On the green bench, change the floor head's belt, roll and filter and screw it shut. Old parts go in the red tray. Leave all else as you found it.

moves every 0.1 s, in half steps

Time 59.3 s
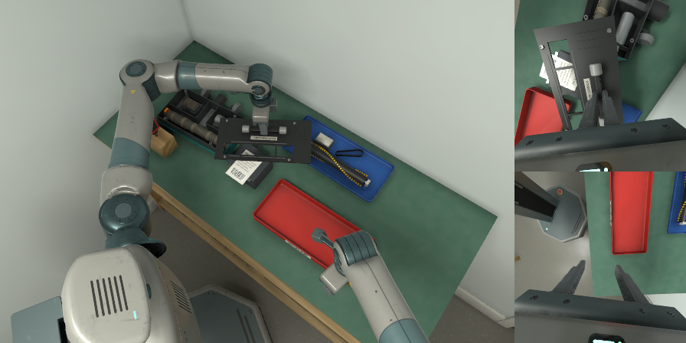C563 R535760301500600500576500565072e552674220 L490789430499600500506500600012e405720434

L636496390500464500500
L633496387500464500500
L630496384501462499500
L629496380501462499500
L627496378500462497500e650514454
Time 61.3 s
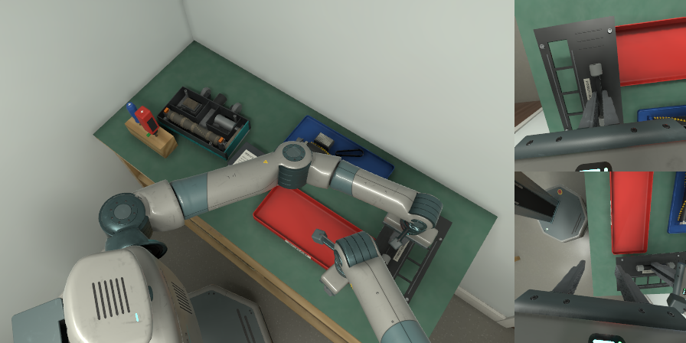C563 R535760301500600500576500565072e552674220 L585800333498600500418499558012e507732367

L521618476500494497500
L507594493
R496498501 L500568500
L497538503
L496516501
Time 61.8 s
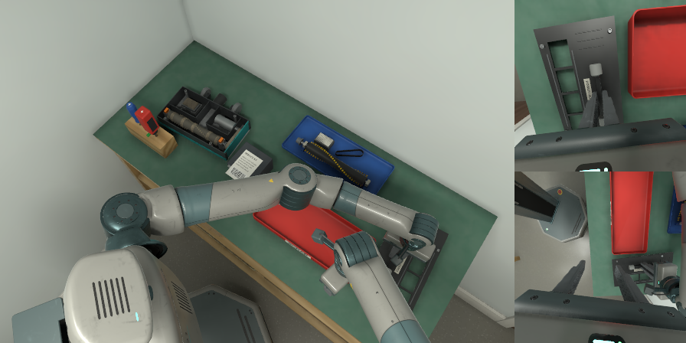C563 R535760301500600500576500565072e552674220 L588819330499600500417499555012e508741358

hold
hold
hold
hold
hold
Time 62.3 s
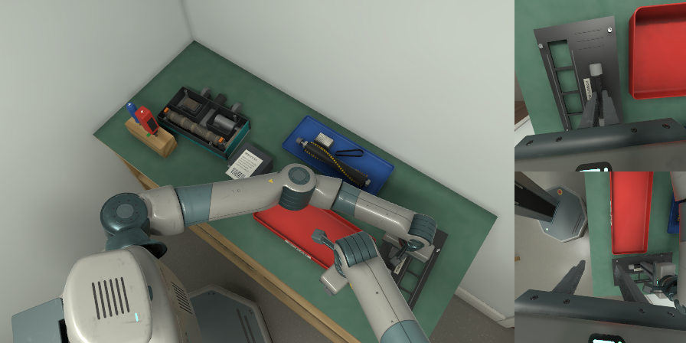C563 R535760301500600500576500565072e552674220 L588820330500600500417500555012e508741358

hold
L496498501499500501534
hold
L497498500
hold
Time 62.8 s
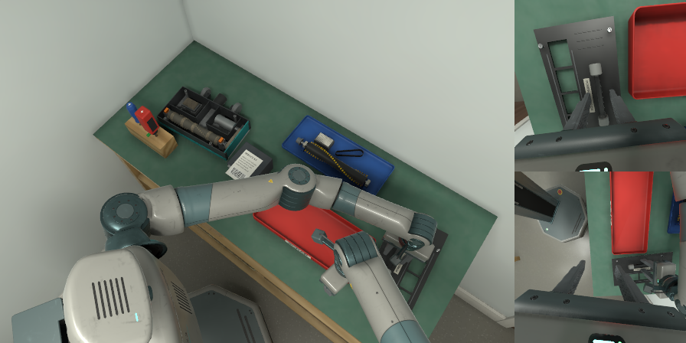C563 R535760301500600500576500565072e552674220 L588820330499600499417500556046e508741358

L497486500
L497466500
L493434504
L487402510
L468388534500500500479e488450565
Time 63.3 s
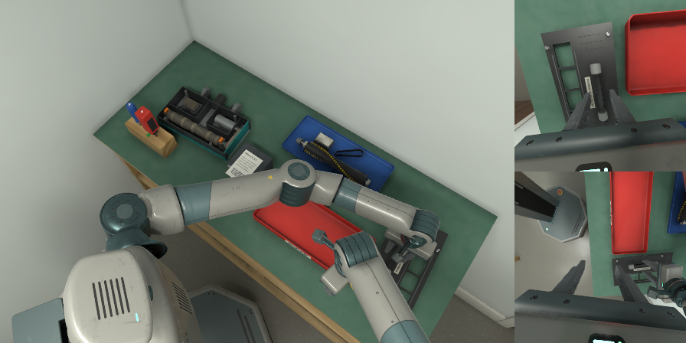C563 R535760301500600500576500565072e552674220 L587812331499600499417500555046e508738361

L444396566e468454601
L418424599e446468631
L400454623
L388478634
L384490639
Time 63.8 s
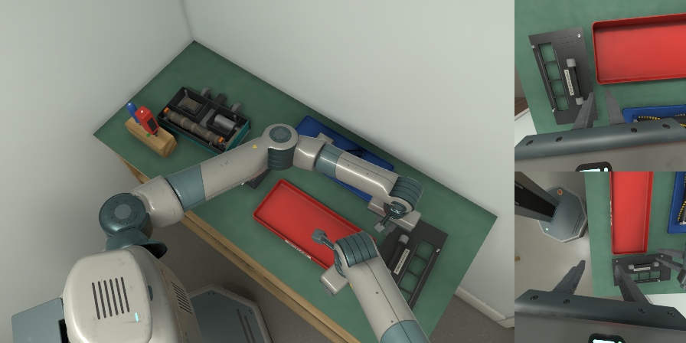C563 R535760301500600500576500565072e552674220 L573797349500600500417500555025e496732387

L381496639
L381498639
L378500636e378500610
L375500633e373496602
L373500627e367492593
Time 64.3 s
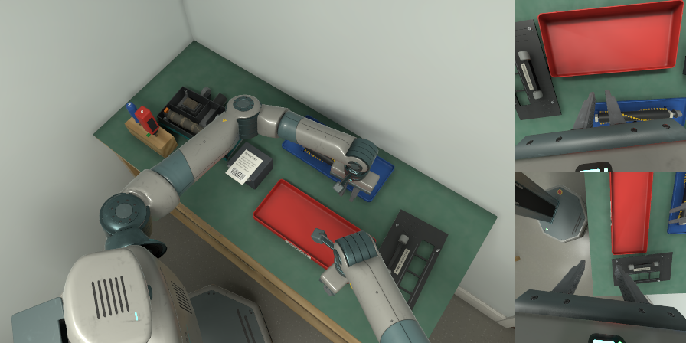C563 R535760301500600500576500565072e552674220 L550797377500600499417500555025e472733412

L368500623e362490585
L366498620501498501500
L363496614
L360496611
L357498606
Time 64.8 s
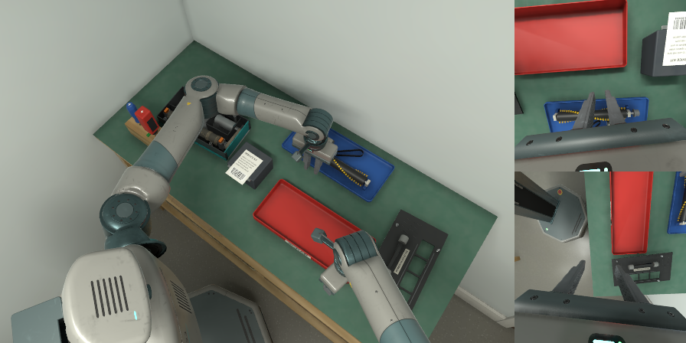C563 R535760301500600500576500565072e552674220 L523797401500600500416500555025e442730428

L353498601
L350498596
L348498593
L348496590
L348496590
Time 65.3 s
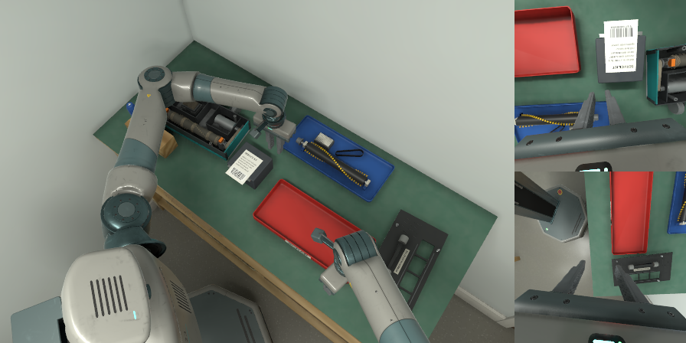C563 R535760301500600500576500565072e552674220 L493797421500600500416500555025e409725433

L348496587
L356498582
L370500573
L399504557
L432514539
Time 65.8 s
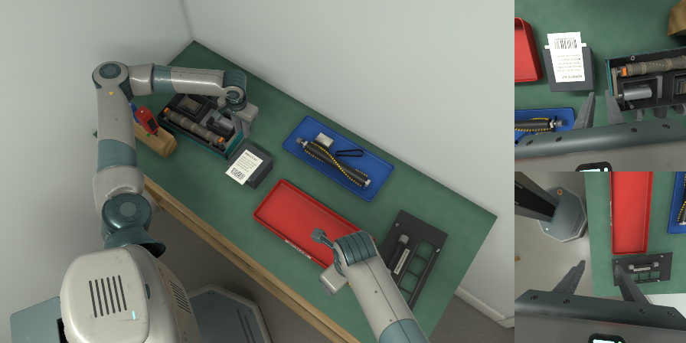C563 R535760301500600500576500565072e552674220 L466798438500600500416500555025e382716431

L460516522
hold
L491504503
hold
hold
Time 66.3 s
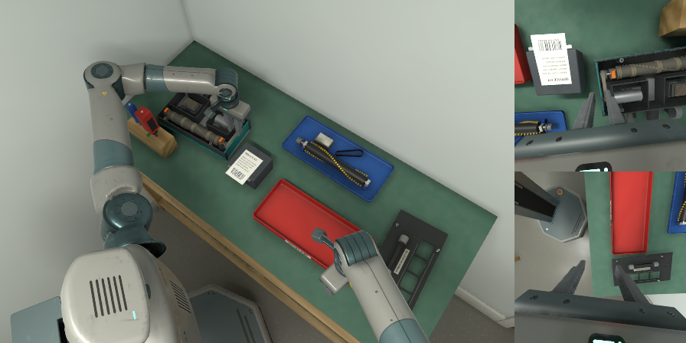C563 R535760301500600500576500565072e552674220 L461800441499600500416500555025e378715430

hold
L500512497
L500526497
L499544499
L499554499501500499500
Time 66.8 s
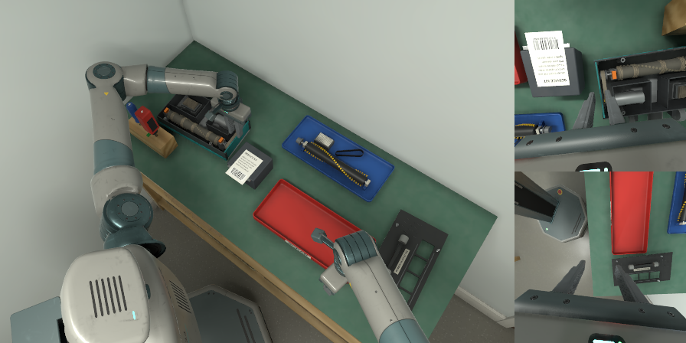C563 R535760301500600500576500565072e552674220 L461805441499600500416500555025e379715430

L497550497
L497538497
L499522499
hold
hold
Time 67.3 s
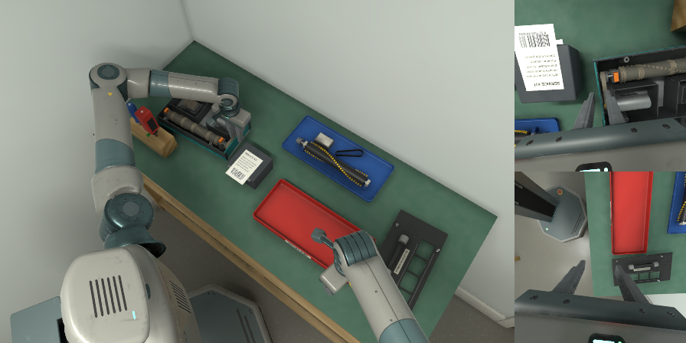C563 R535760301500600500576500565072e552674220 L461811441500600500416500555025e380717430

hold
L499498496500500500476
hold
hold
hold
L499494499
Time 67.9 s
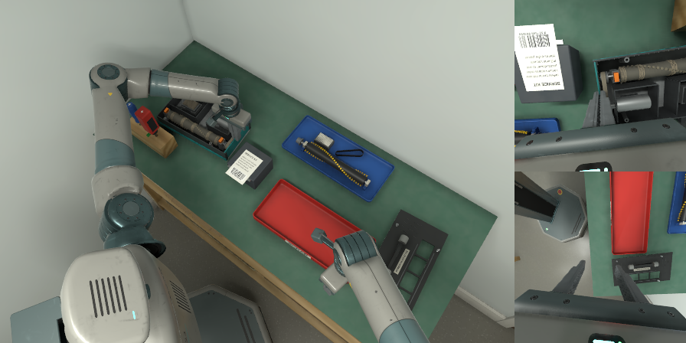C563 R535760301500600500576500565072e552674220 L461812441500600500416500555003e380717430

L499478499
L499456499
L500434497
L500422497
L497428497
